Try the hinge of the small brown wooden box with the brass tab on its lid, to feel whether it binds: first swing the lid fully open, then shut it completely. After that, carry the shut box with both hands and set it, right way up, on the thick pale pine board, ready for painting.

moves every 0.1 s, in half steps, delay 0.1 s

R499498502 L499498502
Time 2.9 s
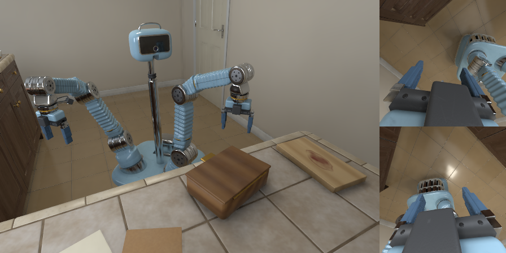C530 R366626445500600500406500534094e371601517 L548619451500600500406500535094e495596499

R499492502 L499492502
R499480502e500482500 L499480502e500482500
R501464502e500464500 L501464502e500464500
R501448502e500454500 L501448502e500454500
R499440502e502456492 L499440502e505456497
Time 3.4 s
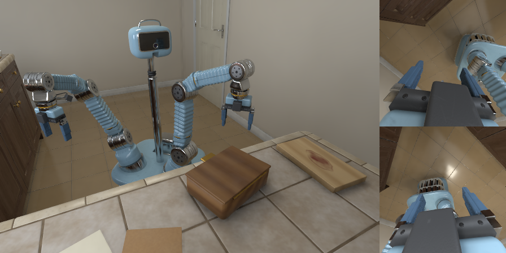C530 R366619445500600500406500534094e371595517 L548613451500600500406500535094e496590498

R500446500e502458494 L500446500e503456497
R500454500e500456500 L499454502e500456500
R499454502e499456502 L501454502e500454500
R499452502e499456502 L501454502e500456500
R499462502e499456504 L499462502e498456501
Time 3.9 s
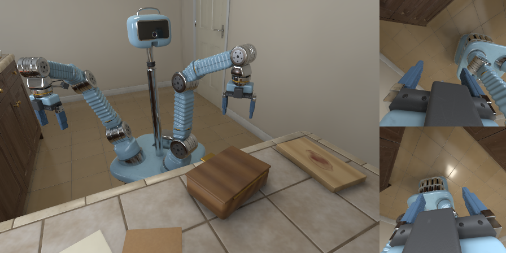C530 R366607445500600500406500534094e371584516 L549600451500600500406500535094e496579498

R499476502e498464508 L499476502e493464504
hold
hold
hold
hold
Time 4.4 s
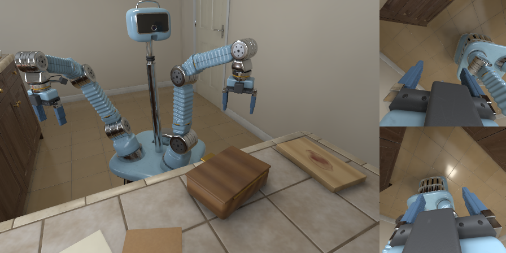C530 R366604445500600500406500534094e371579517 L548598451500600500406500535094e495574498

hold
L512492480494496498466
L523486453490492497500
L532476422484486498500
L531464403478482496500
R501498502 L522452390472478494500
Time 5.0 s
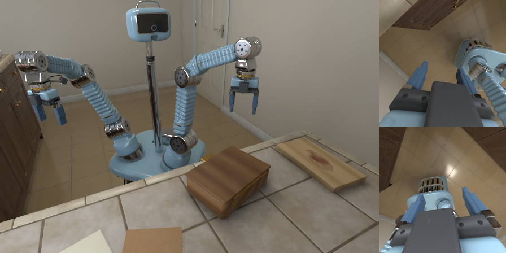C530 R366604445500600500406500534094e371579517 L554593437502600491403505526060e504575492

L509444384471476494500
L492436386468474495500
L478432392466474495500
L467436410469476493500
L461442425472480494500
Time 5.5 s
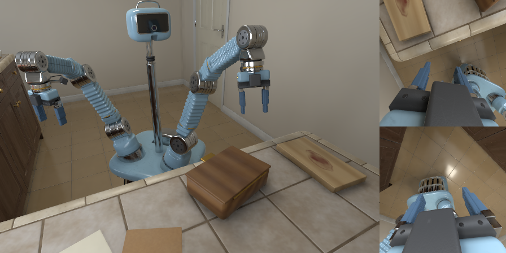C530 R366604445500600500406500534094e371579517 L552580412511595470401513504060e518580479

L458446434474482495500
L451448437474480495500
L443448436472478494500
L431450435470476496500
L417452433466472495500
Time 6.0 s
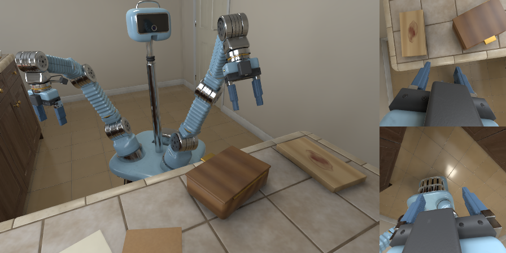C530 R366604445500600500406500534094e371579517 L540568395522586453403515483060e518584466

L406462435463468492500
L397476438459468491500
L397500445457466490500e499492525
L403530454457466492500
L420554466460470493500
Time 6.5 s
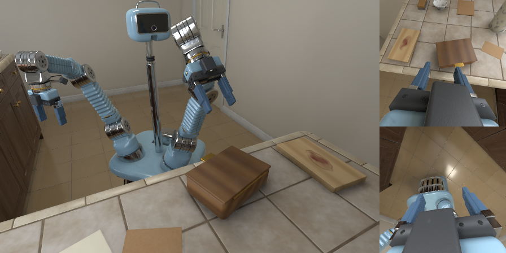C530 R366604445500600500406500534094e371579517 L516564379544565437413511451060e515582469

L440566477466474495500
L458564486474480495500
L476550496482488497500
L488532499490494499500
L496512501
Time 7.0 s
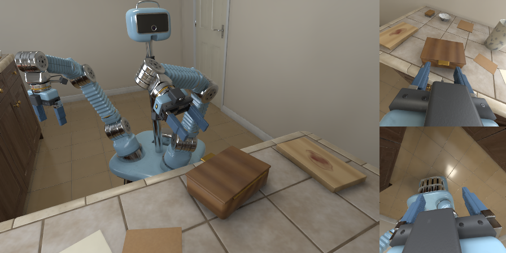C530 R366604445500600500406500534094e371579517 L505579374558547434425501434060e515580473

hold
hold
L501498502500500500500
hold
hold
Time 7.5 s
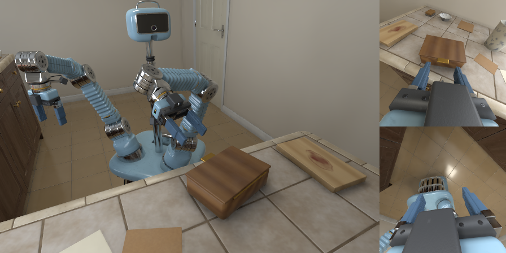C530 R366604445500600500406500534094e371579517 L504581374559546434425500434060e515580473

L503500497
L509506490
L517512482498500499500
L521516477
L521518475499500498500
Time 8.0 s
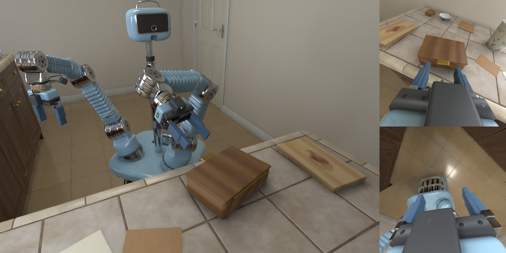C530 R366604445500600500406500534094e371579517 L507583370559546433425500434060e516581472

L524518473499500498500
L523516475
L520512479498500499500
L514508485
L511504491498500499500
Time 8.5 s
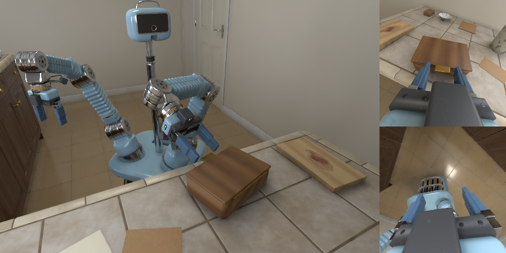C530 R366604445500600500406500534094e371579517 L512588364560544433425500433060e517582470

hold
L502498501
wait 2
L499496502
hold
L499494504
L499492504
hold
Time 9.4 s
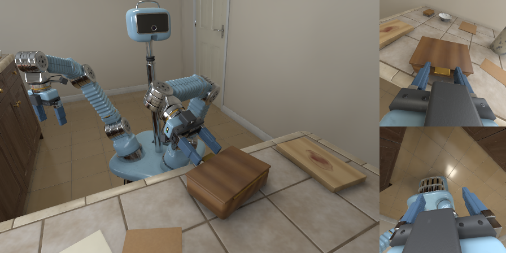C530 R366604445500600500406500534094e371579517 L513588363560544433425500433060e517582470

hold
hold
L501498502498500499497
hold
L501496502500500500497
L499496502
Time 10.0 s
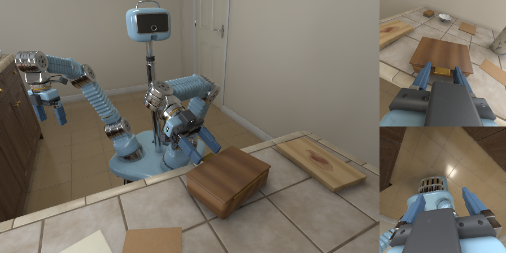C530 R366604445500600500406500534094e371579517 L513588363560543433425500433054e517582470

L499496502500500500497
hold
L499496502500500500497
hold
L499498502500500500497
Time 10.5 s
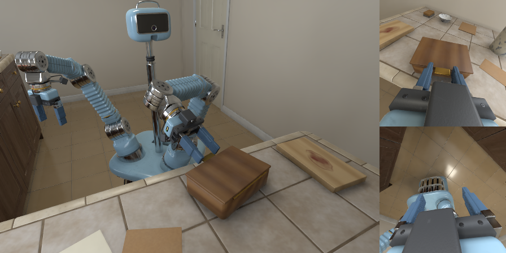C530 R366604445500600500406500534094e371579517 L513588363560544433425500433048e517582470

hold
L501498502500500500497
hold
L499496502500500500497
hold
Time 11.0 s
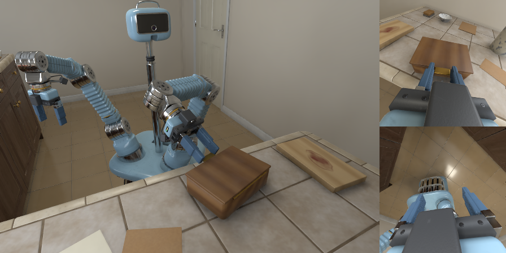C530 R366604445500600500406500534094e371579517 L513588363560544433425500433040e517582470

L499496502500500500497
hold
L501490502499500498500
L501478502495500495508
L502460499490500491500
L505444495487500488500
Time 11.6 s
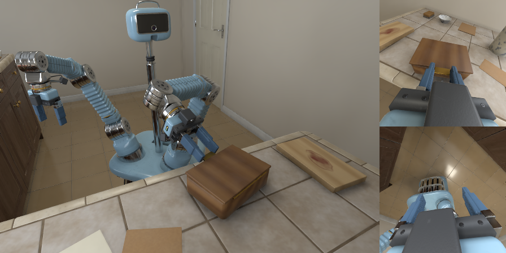C530 R366604445500600500406500534094e371579517 L513585363561541432425500434040e517582470

L511434491483500487500
L516430486483500485500
L520430479483500485500
L526434474483500485500
L529440469483500485500
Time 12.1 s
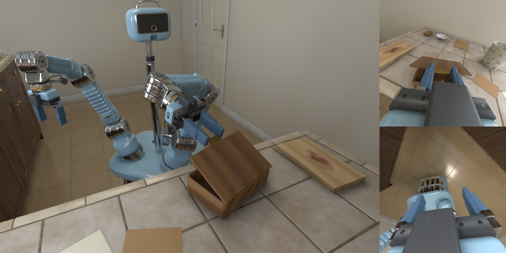C530 R366604445500600500406500534094e371579517 L517569359565525428425500433040e516583466

L535446464483500485500e507516469
L538452461483500487500
L541460457485502487500
L541466455487502488500
L542474453489500489500
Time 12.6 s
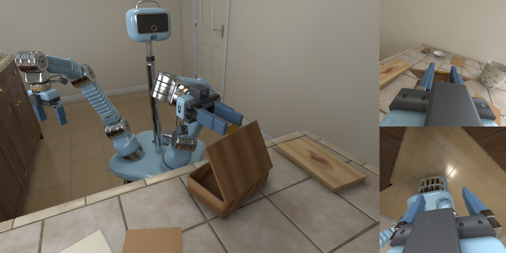C530 R366604445500600500406500534094e371579517 L527557348566506425425500434040e517587458

L544482454488500490500
L544488452490500491500
L541494455492500492500
L538500461493500494500
L529504471495500496500
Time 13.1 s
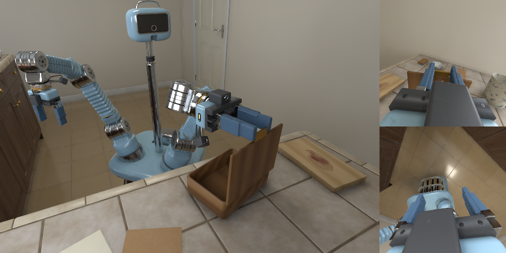C530 R366604445500600500406500534094e371579517 L537555337566497425425500434040e518593449

L522504479497500497500
L511502489
hold
hold
L499498502
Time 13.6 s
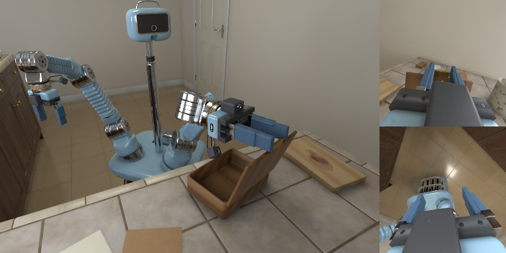C530 R366604445500600500406500534094e371579517 L541556332566494425425500434040e518594446

hold
L499496502
L490494512
L479490523501500502500
L466490540505500505500
L455492552509500507500e501478534
L451500559510500509500e500478537
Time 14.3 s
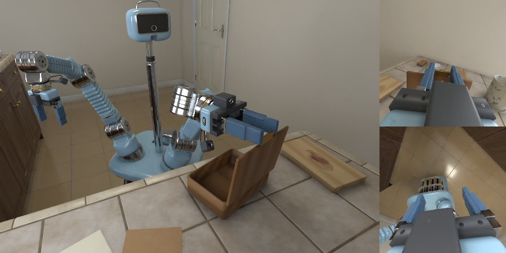C530 R366604445500600500406500534094e371579517 L535555339566498425425500434040e518591452

L451508557510500509500e498478537
L451516557511500511500
L452526555513500512500
L457534552515500514500
L459542549515500514500
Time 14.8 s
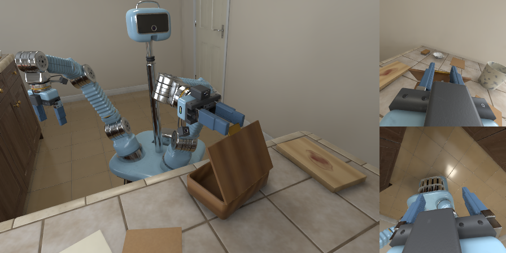C530 R366604445500600500406500534094e371579517 L522561353566512426425500434040e517585462

L463550544517500515500
L467556538517500515500
L473562532519500515500
L478566527519500515500
L486556519515500514500
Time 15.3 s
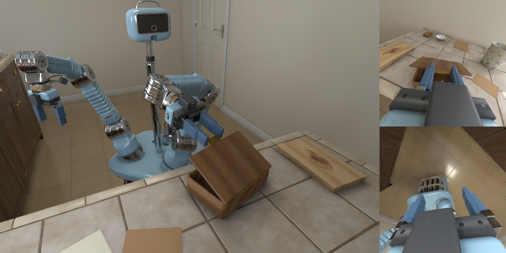C530 R366604445500600500406500534094e371579517 L514578362563532429425500434040e517582469

L492544512511500511500
L496530507510500509500
L498522506507500506500
L499512504
L499506502501498502500
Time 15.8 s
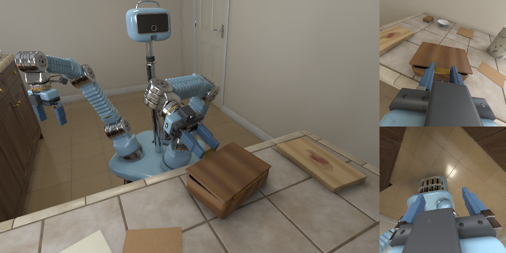C530 R366604445500600500406500534094e371579517 L513585363561540431425500434040e517582471

L499504502
L499502502501500502500
L501502502502500501500
L501500502502500501500
L501502502
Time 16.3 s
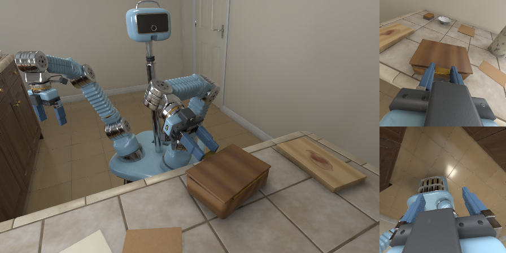C530 R366604445500600500406500534094e371579517 L513586363560542432425500434040e517582470

L499502502
L499502502502500501500
L499502502501500502500
L499502502
L501502502
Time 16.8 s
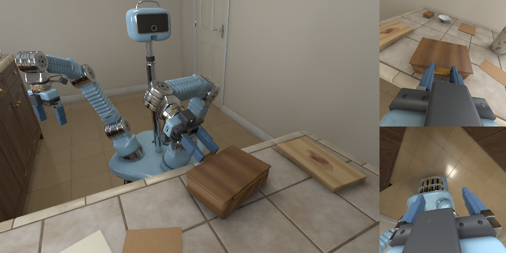C530 R366604445500600500406500534094e371579517 L513588363560543432425500434040e517582470

hold
L501498502502500501500
hold
hold
L495498503500494500500
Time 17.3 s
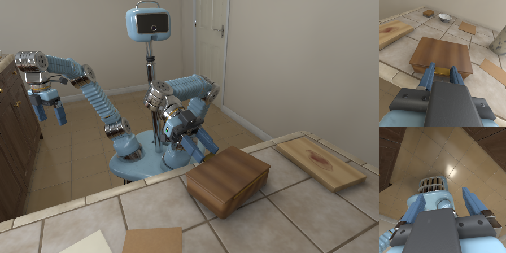C530 R366604445500600500406500534094e371579517 L513588363560543433425500433040e517582470

L491498504500488500500
L482498503500480500500
L480496505498474499500e491528429
L476496504498472499500
L478496504500472500500
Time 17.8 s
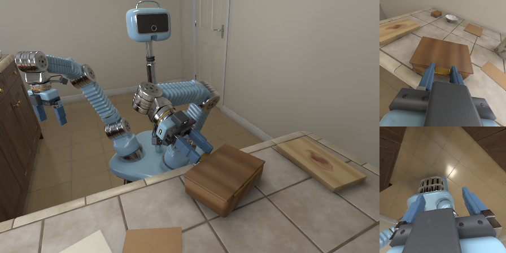C530 R366604445500600500406500534094e371579517 L509588364572544445439500421040e515587457

L476496504500470500500
L478498504498470499500e447520446
L479498502498472499500e443516459
L482496503498478499500e446512469
L487496503500482500500e457512476
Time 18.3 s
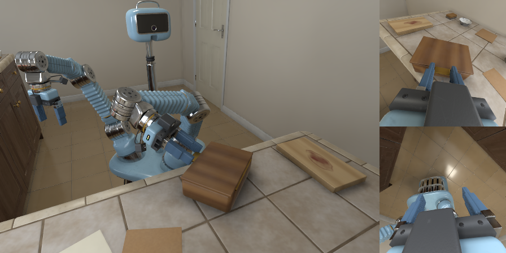C530 R366604445500600500406500534094e371579517 L504588364581544462457500409040e503591445

L493496504501486498500
L497496503
L499498502
hold
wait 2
L499496502499500502514
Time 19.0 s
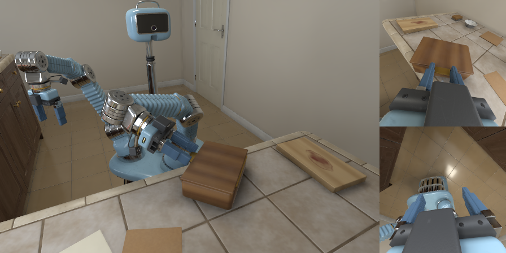C530 R366604445500600500406500534094e371579517 L503588364584543467463500407040e499593443

hold
hold
hold
L499496504
L495492505498502499500e492494508
L488484507498506499500e488490513
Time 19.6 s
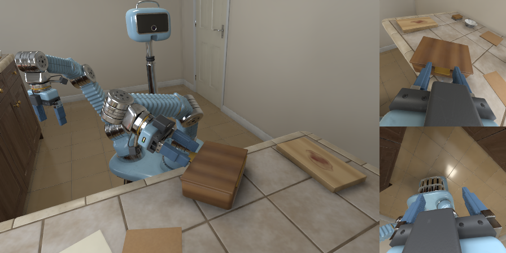C530 R366604445500600500406500534094e371579517 L502588364584544467463500407054e498592443

L483464510500512500500e486484521
L487450511499516502500e488478528
L519450514493510509500e507476535
L561464513486502519500
L596470514482496528500
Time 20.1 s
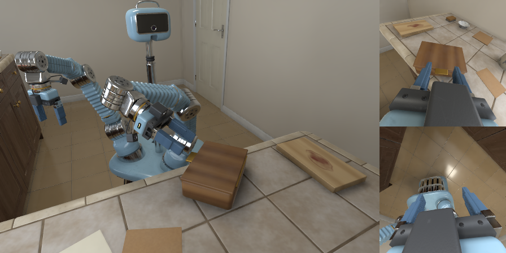C530 R366604445500600500406500534094e371579517 L503579367579545458455496411054e499587451

L609470518480494536500
L611474518477492539500
L613478519474492543500
L614488517473492544500
L612496516470492548500
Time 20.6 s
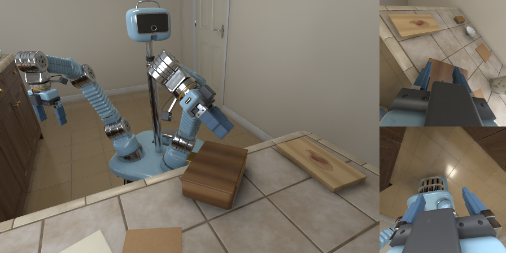C530 R366604445500600500406500534094e371579517 L534573370561562451470461413054e513583462

L608508513470490548500
L608514513470490548500
L607524509471492546500
L610530508471492544500
L610532506474492541500
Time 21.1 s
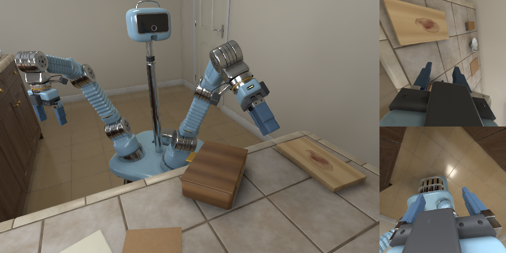C530 R366604445500600500406500534094e371579517 L561579372539569438499434425054e521582473

L610532501478494535500
L604526500481494530500
L591522500487496523500
L568512500491496516500
L548508501493498509500
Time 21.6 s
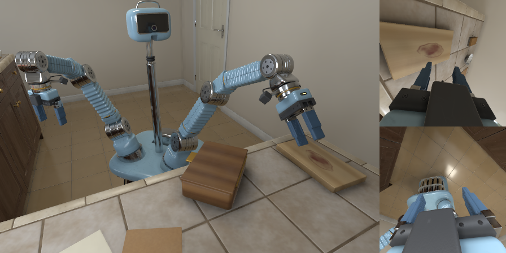C530 R366604445500600500406500534094e371579517 L586585372525567430520426435054e530588467

L525502501
hold
L499494502
hold
hold
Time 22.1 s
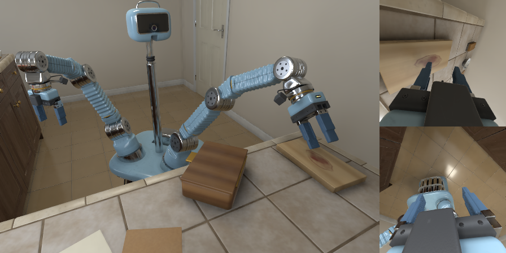C530 R366604445500600500406500534094e371579517 L589586372524567429521425437054e532590465

hold
L499504502500500500460
L499514502500500500460
L499524504500500500460
L497530503500500500464
L498530501
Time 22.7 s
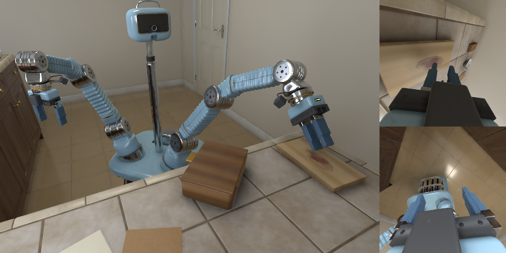C530 R366604445500600500406500534094e371579517 L589590372524567429521426437014e530587469

L499526502
L499518504
L499514504
L498508501
L497506503
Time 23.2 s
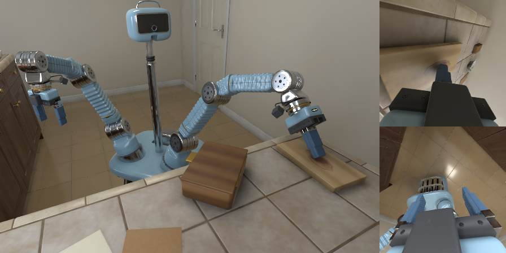C530 R366604445500600500406500534094e371579517 L589596372524567429521425437000e529586472

L492504508
L484506512
L478506519
L473506524
L470506525
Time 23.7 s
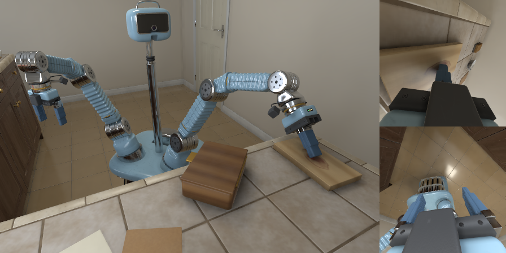C530 R366604445500600500406500534094e371579517 L586596374524566429521425438000e525583477

L471506523
L479506517
L484504512
L492494508
L495484505
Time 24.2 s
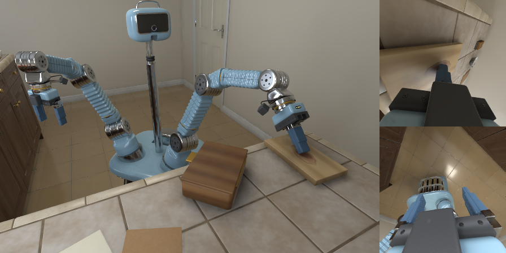C530 R366604445500600500406500534094e371579517 L581596378524566429521425438000e521580482

R499496502 L497468503
L499460504
L499470502
hold
hold
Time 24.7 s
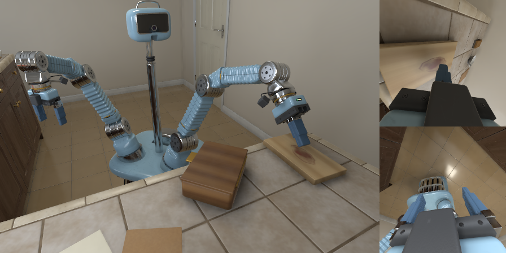C530 R366604445500600500406500534094e371579517 L581591379524567430521426436000e523581480

hold
R522500502489498501460 L491492504499500504500
R550502499479494502460 L481488503499500510500
R580500497466490503460 L470482502500500516500
R598502492456488502460 L463482500500498521500
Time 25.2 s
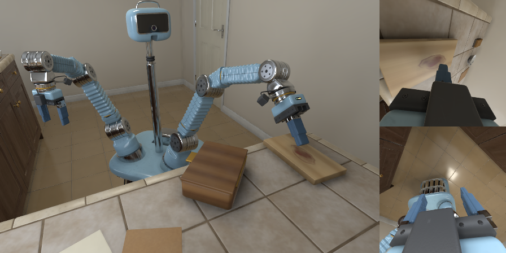C530 R373605444499600491405502532071e372578525 L578589379521568430524427437000e523581479

R611502487449486503460 L459480499502498523500
R616502486445486504460 L459480499501500527500
R615502482445484504465 L463482498500500529500
R612502479445484504500 L465484499500500531500
R609502472445484504500 L466486495502500532500
